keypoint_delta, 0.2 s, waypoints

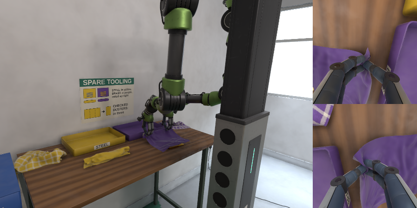R 94 444 1277, 0 100 0, 67 0 -74, 0, tips 0 -5 146, 12 6 147, -12 7 147. L -44 445 1153, 0 100 0, -67 0 75, 0, tips 0 5 146, 12 -8 147, -12 -7 147. Base. Camera 1344, 1 21 98, 100 -4 0

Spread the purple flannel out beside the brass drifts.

R494485505499500504505500496t500527483i500478488m500478488 L495485505497500503503500497t500474484i500520489m500521489 B500500500
